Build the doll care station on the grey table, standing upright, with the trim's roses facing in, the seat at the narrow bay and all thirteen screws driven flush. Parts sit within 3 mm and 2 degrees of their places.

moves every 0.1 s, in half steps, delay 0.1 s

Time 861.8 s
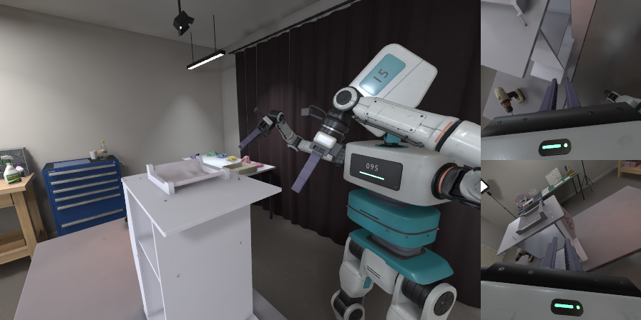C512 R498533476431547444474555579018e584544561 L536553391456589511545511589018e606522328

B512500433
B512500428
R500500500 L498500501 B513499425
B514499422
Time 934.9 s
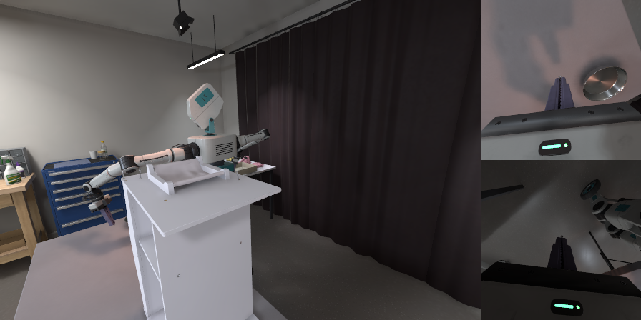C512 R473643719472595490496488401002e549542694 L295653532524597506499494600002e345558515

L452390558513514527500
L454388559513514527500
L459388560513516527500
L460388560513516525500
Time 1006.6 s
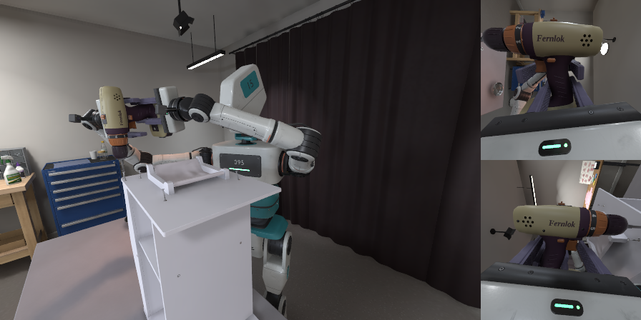C512 R423498406588499452505600507090e378551490 L412493422410500544492401485047e543520392

L503494500
hold
hold
hold
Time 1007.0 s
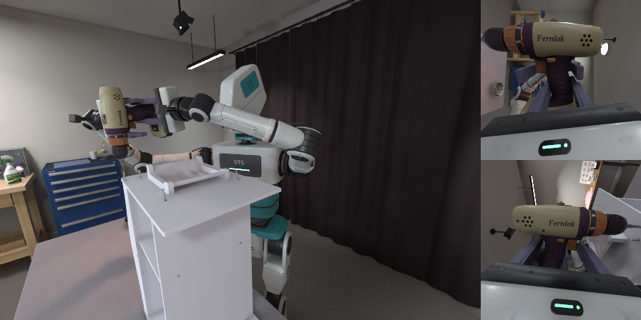C512 R423498406588499452505600507090e378551490 L412493422410500544492401485047e543520392

hold
hold
L501496502
hold
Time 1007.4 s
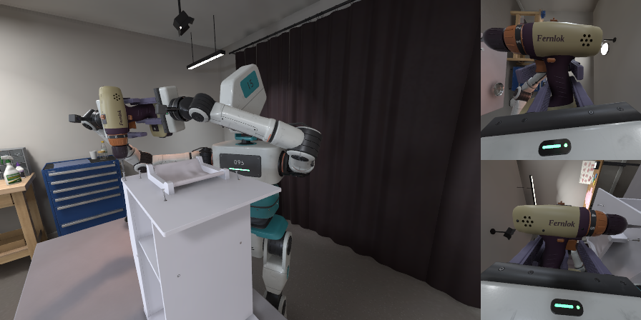C512 R423498406588499452505600507090e378551490 L412493422410500544492401485047e543520393

hold
hold
hold
hold
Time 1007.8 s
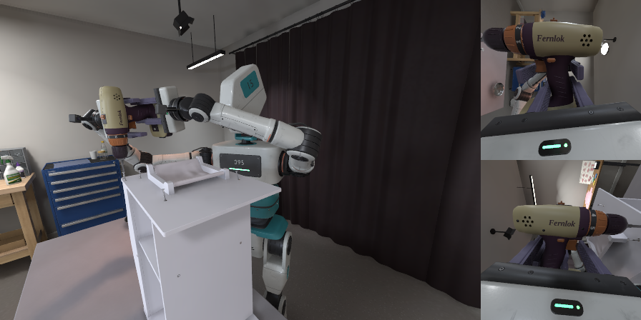C512 R423498406588499452505600507090e378551490 L412493422410500544492401485047e543520393

hold
hold
hold
hold
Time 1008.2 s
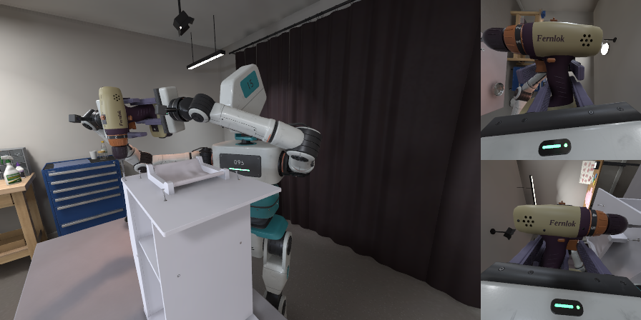C512 R423498406588499452505600507090e378551490 L412494422410500544492401485047e543520393

hold
hold
L503494503501500502500
hold
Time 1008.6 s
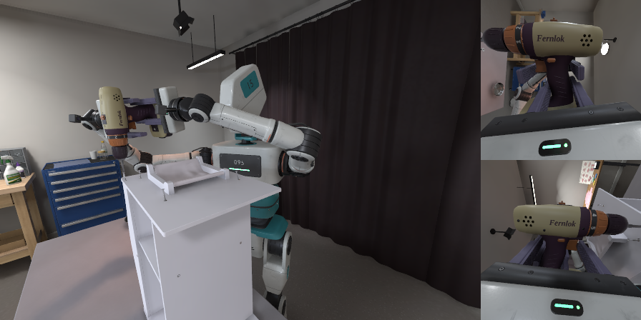C512 R423498406588499452505600507090e378551490 L412493422410500544493401484047e543521392

hold
hold
hold
hold
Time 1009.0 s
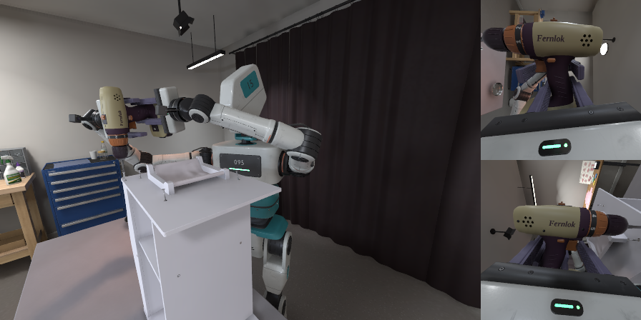C512 R423498406588499452505600507090e378551490 L412493422410499544493402484047e543521392

R503498500
L504494499
R504498499
L504494499
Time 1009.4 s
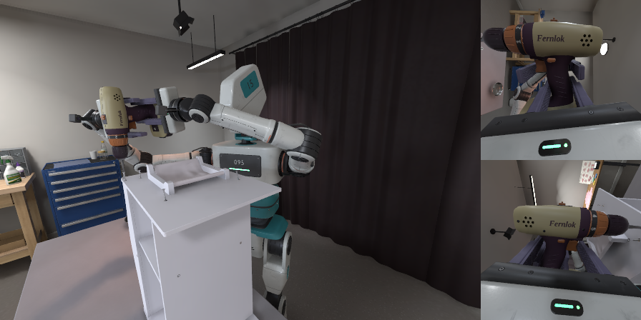C512 R423498406588499452505600507090e378551490 L412493422410499544493402484047e543521392

hold
L503496500
R503500500
R503502500503500500500 L503498500
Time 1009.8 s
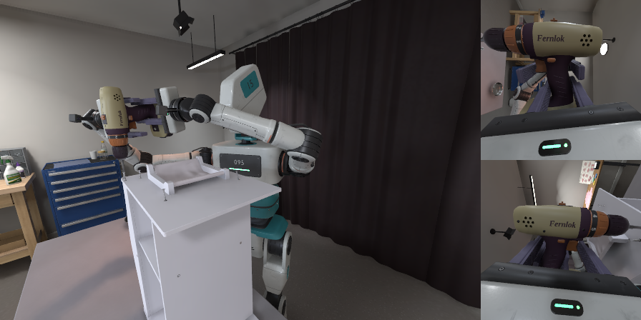C512 R423498406588499452505600507090e378551490 L413493422410499544493402484047e543521392

R501502502503500500460 L503498500502500499500
R501500502502500499460
R501502502502500499460 L500500500
R501504502 L500502500
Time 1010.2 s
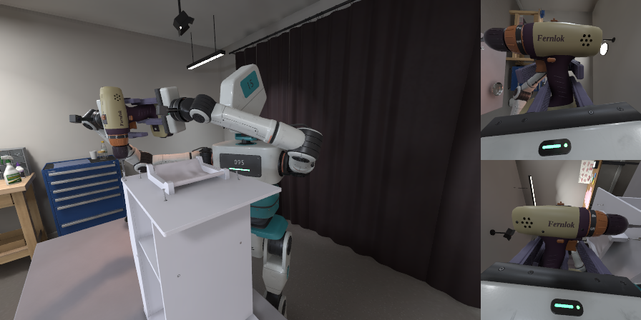C512 R424498406588500452505599509089e378551490 L413493422410499544493402484047e544521392

R501504502500500500460 L500504500
R499518496503500500490 L500504497503498497500
R499518496503500500490 L499502496
R499520496501502502490 L500504497502500499500
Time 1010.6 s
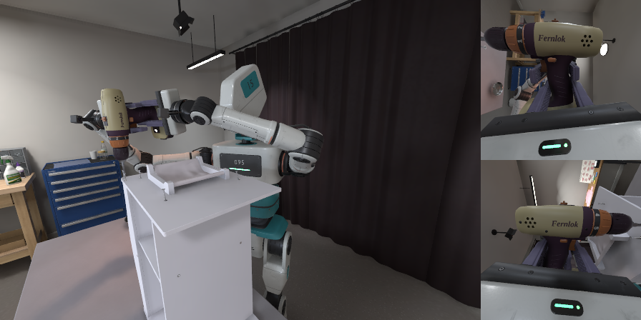C512 R424498407588498452507599508061e378552491 L413495422410499544493402483047e544522392

R499520496503502503500 L500504497
R494532489 L496512493
R493532488 L495514491505500493500
R493534488 L495514491
